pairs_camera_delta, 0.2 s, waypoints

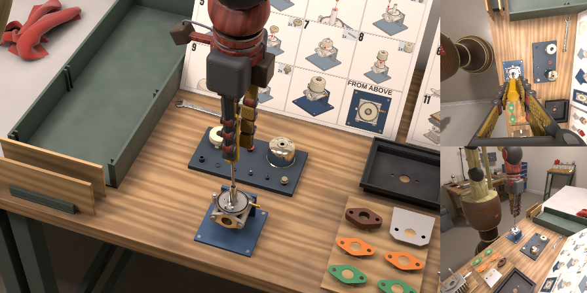R 20 -8 1057, -1 70 71, 40 -65 65, 21. Base. Camera 947, 2 -70 -71

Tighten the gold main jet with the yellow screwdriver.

position x=+0 y=+0 z=+1 rotation rx=-0.3 ry=+22.7 rz=+22.6 grip=-9 | base forward=+0 left=+0 turn_left=+0.0
